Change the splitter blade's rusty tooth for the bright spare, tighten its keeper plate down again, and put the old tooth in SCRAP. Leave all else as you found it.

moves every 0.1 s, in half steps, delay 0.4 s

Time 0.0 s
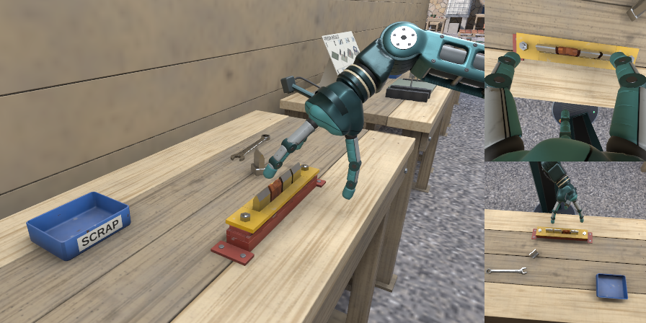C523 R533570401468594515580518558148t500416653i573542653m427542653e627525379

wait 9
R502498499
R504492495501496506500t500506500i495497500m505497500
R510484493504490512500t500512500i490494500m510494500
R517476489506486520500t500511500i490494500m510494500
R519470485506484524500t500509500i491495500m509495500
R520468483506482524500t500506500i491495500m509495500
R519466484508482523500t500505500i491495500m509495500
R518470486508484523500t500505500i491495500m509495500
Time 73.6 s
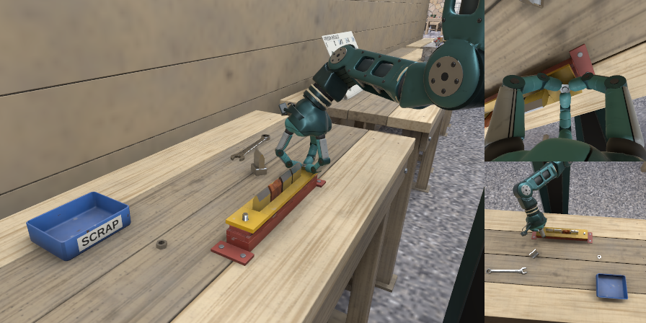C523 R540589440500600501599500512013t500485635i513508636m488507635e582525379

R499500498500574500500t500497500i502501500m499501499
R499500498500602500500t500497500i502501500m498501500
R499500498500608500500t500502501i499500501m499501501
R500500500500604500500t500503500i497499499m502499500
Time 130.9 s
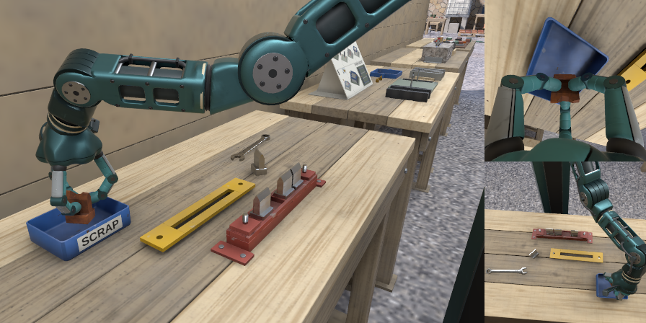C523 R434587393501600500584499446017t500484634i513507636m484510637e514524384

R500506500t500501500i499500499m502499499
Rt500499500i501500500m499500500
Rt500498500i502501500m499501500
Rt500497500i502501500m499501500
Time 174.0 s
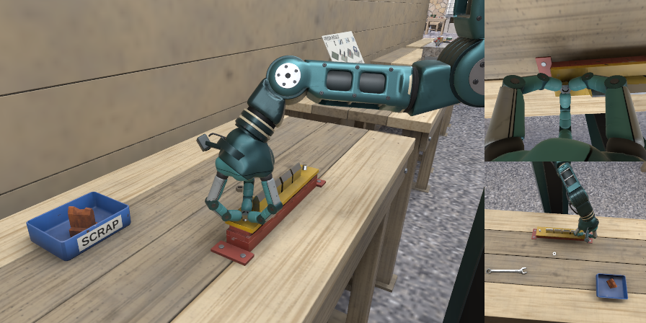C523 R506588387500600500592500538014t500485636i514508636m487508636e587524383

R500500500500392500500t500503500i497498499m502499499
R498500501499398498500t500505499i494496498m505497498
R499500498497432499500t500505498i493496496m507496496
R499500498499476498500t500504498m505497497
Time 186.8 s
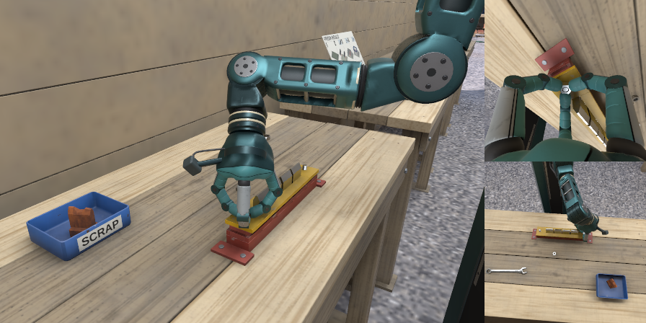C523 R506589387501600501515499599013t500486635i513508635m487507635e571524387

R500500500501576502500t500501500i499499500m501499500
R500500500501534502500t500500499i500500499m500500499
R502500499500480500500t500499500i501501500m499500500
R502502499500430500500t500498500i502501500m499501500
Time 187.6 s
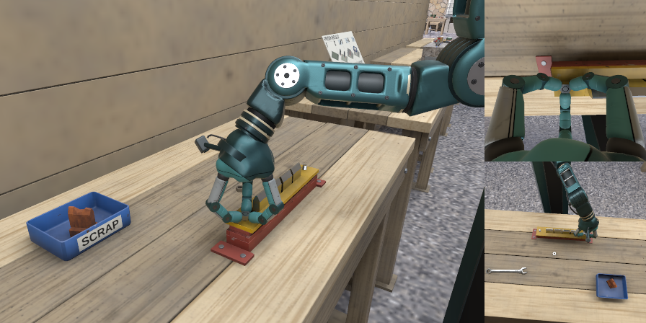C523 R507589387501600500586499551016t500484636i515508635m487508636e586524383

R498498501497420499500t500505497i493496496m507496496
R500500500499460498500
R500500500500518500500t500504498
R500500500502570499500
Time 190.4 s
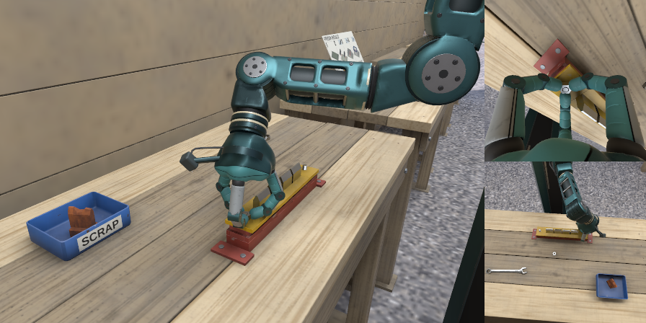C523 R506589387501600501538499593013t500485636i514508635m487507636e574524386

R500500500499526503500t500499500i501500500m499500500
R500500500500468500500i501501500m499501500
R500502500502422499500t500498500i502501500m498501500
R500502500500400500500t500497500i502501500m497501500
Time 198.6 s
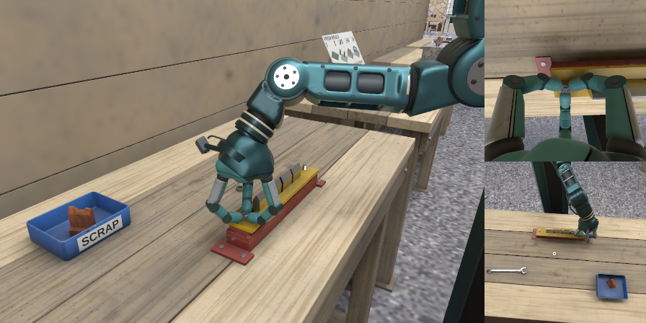C523 R506589387501600500592499540014t500485635i513508635m487507635e587524383

R498500501498392501500t500502499i498499499m502499499
R498500501497398499500t500504498i495497497m505497497
R499500498499432498500t500505498i494496496m506496496
R499498498499476498500t500504498
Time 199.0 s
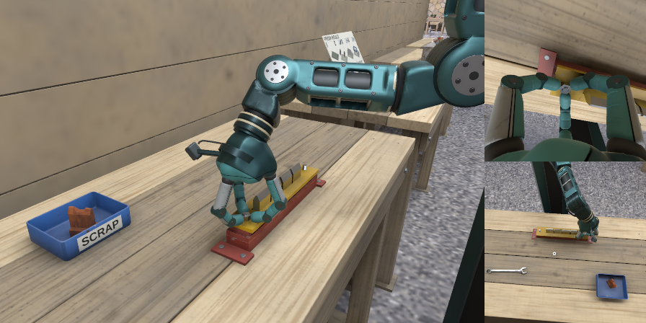C523 R507589387501600501564499576018t500482636i515509636m485508635e581524384

R500498500500534500500t500503499i496498498m504498498
R500500500502582499500m505497498
R500500500502604499500t500502499i498499499m503498498
R500500500501608502500i497499499
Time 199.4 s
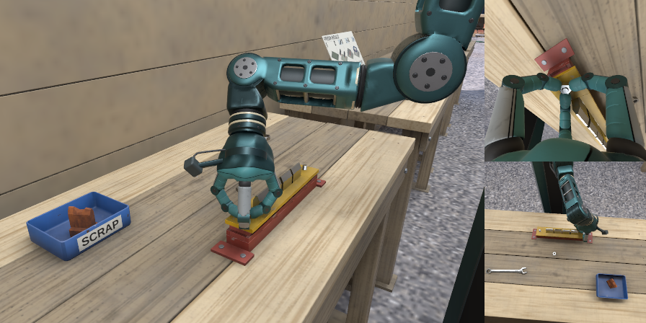C523 R506589387500600500502500600014t500485635i513508635m487507635e570523387

R500500500501608502500
R500500500501600502500
R500500500499568503500t500501500i499500500m501499500
R500500500499524503500t500499500i501500500m499500500
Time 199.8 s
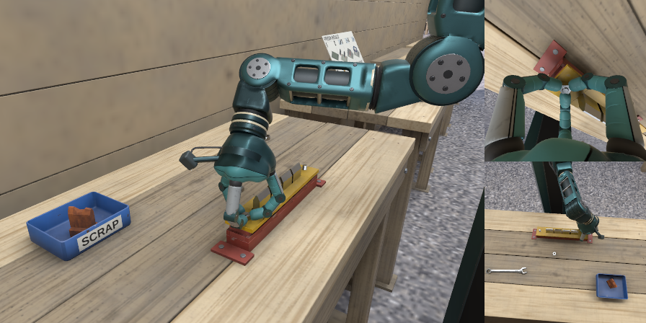C523 R506589387501600500547499588013t500485635i513508635m487507635e577524385

R500500500500468500500i501501500
R500500500501424497500t500498500i502501500m498501500
R500500500500400500500t500497500i502501500m498501500
R500500500498392501500t500500501i499499501m499500501
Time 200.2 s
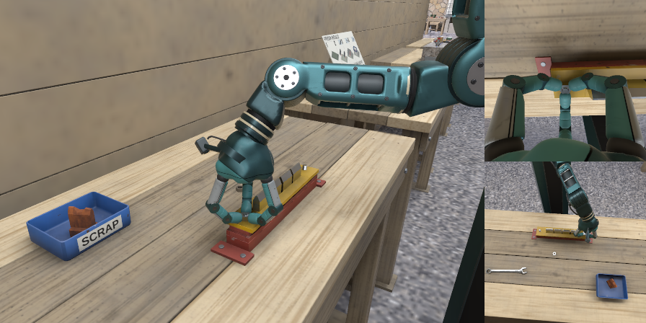C523 R506589387500600500592500540014t500485635i513508635m487507635e587524383

R500500500499392498500t500502500i498499500m502499500
R497500499499396498500t500505499i495497498m505497498
R499500498499428498500t500505497i494496496m507496496
hold
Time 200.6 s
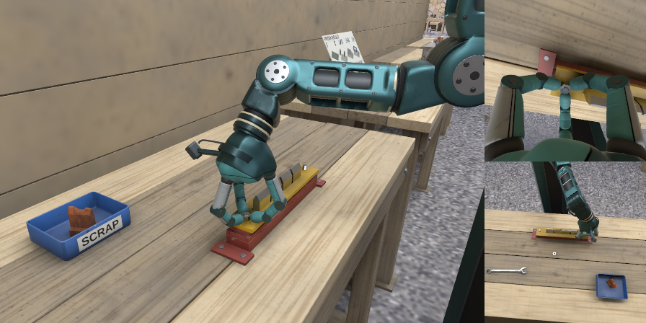C523 R506589387501600501566499575018t500482636i515509636m485509636e581524384

R500500500500528500500t500504498
R500500500500578500500t500503499m505497497
R500500500500602500500i496498498
R500500500501608502500t500502499i497498498m504498498
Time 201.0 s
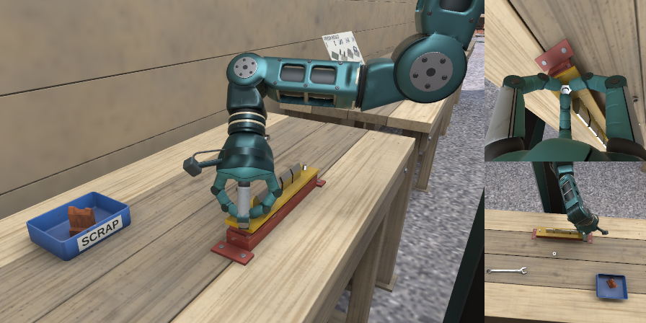C523 R506589387500600500503500600014t500485635i513508636m487508635e570523387

R500500500501608502500m503498498
R500500500501604502500t500501499i498499499m502499499
R500500500501570502500t500501500i499500500m501499500
R500500500501530502500t500499500i501500500m500500499
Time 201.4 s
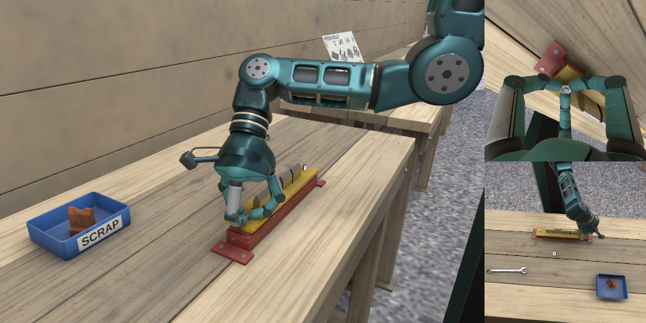C523 R506589387501600500545499589013t500486635i513507635m487507635e577524385

R502500499500474500500t500499500m499500500
R502500499499426498500t500498500i501501500m498501500
R500502500499400498500t500498500i502501500m498501500
R498502501498394501500t500500501i501500501m500500501
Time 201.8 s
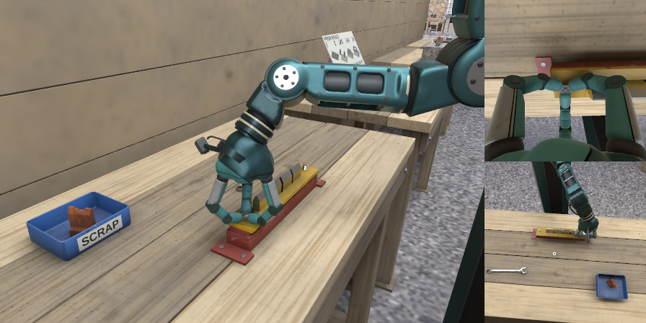C523 R506589387500600500591499541014t500485636i513508636m487508636e587524383

R500500500498392501500t500502500i498499499m502499499
R500500500499394498500t500504499i495497498m505497498
R499500498499424498500t500505497i493496496m507496496
R499500498499464498500
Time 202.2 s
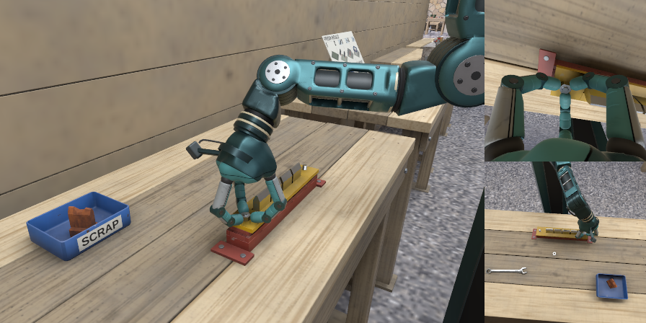C523 R506589387501600501568499574018t500483636i515509636m485509636e582524384

R500500500500522500500t500503498i495497497m504497497
R500500500502574499500
R500500500500602500500t500501500i498499499m502499499
R500500500500608500500m503498499
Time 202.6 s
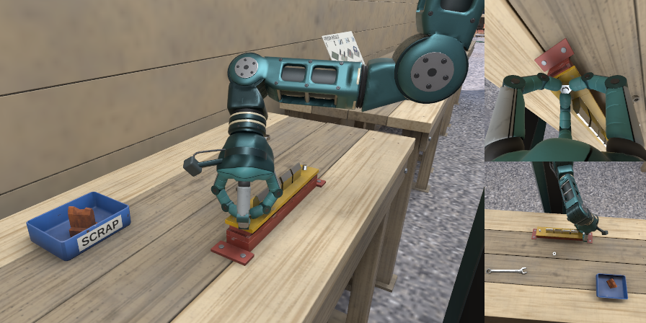C523 R506589387500600500504500600013t500485636i513508635m487507635e570524387

R500500500501608502500i497498499
R500500500501606502500t500502499i497498499
R500500500501576502500t500501499i499499499m501499499
R499500498501534502500t500499500i501500500m500500499
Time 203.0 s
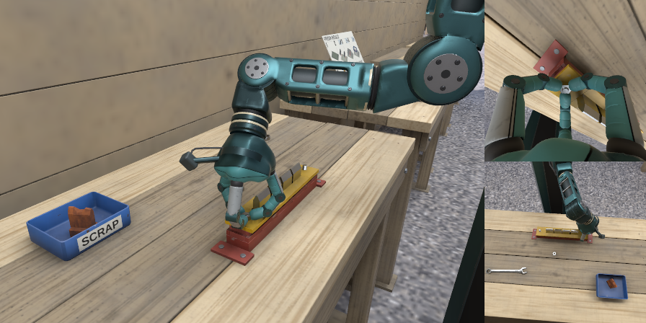C523 R506589387501600500543499590013t500485635i513508635m487507635e576524385

R500502500500480500500i501501500m499501500
R500502500500430500500t500498500i502501500m498501500
R500500500500402500500t500497500i502501500m498501500
R500500500500394500500t500499501i500500501m500500501
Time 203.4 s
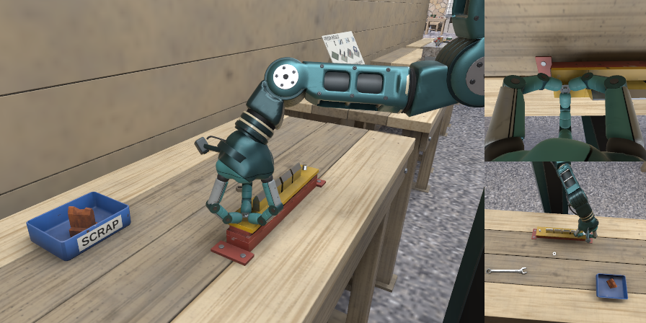C523 R506589387501600500591499541014t500485636i513508636m487507636e587524383

R500500500499392498500t500502500i498499500m502499500
R498500501499394498500t500504499i495497498m505497498
R497502499497420499500t500506497i493496495m507496495
R499500498499458498500i494497496m505497496
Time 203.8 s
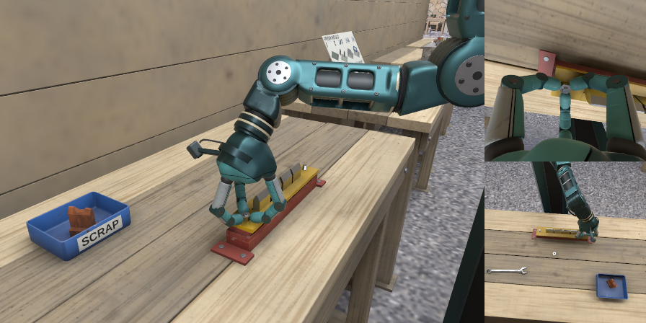C523 R506589387500600501569499573018t500483636i515509636m485508636e582524384

R500500500500486500500t500504498m505497497
Rt500503499i496497498
R500500500500500500500t500502500i497499499m503498499
Rm502499499
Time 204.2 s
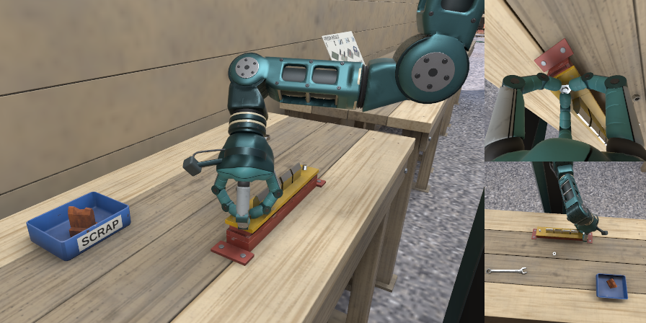C523 R506589387500600500505500600013t500485635i513508635m487507635e570524387

R500500500t500501499i498499499
R500500500500532500500t500500499m501499499
R500500500502574499500i499499499
R500500500502600499500t500501500i499500500
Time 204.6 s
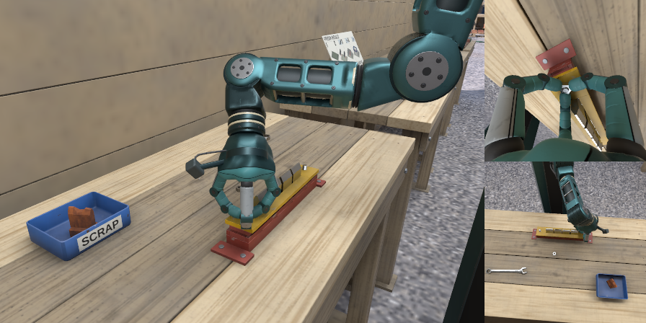C523 R506589387500600500498500600013t500485635i513508635m487507635e569523387

R502500499501608502500t500502499i498499499m503498498
R502500499501608502500t500503498i496498498m504497497
R500502500501606502500t500503499i496498498
R499500498499578503500t500501499i498499499m501499499
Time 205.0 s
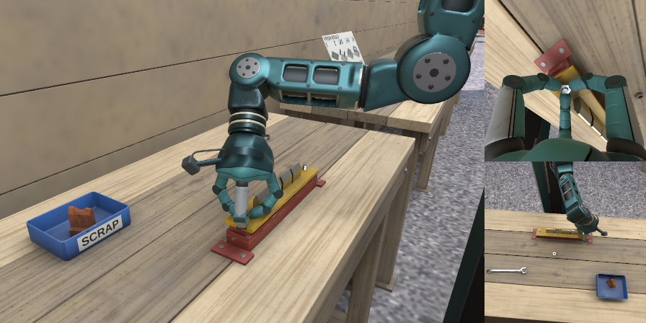C523 R506589387501600500523499597014t500484635i513508635m487508636e573524386

R499498498499540503500t500499500i501500500m499500500
R500500500500486500500t500498500i501501500m498501500
R500500500502434499500t500498500i502501500m498501500
R500500500500404500500t500497500i502501500m498501500
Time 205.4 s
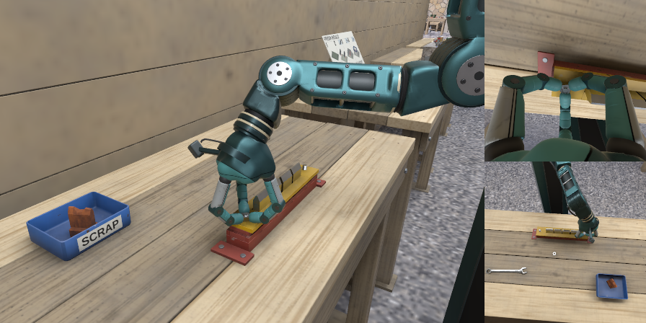C523 R506589387501600500585499553013t500485635i513507635m487507635e585524383

R498500501500394500500t500499501m499501501
R498500501499392498500t500501501i499500500
R500500500499392498500t500505498i494497497m505497497
R500500500497416499500t500508496i490494494m510494494
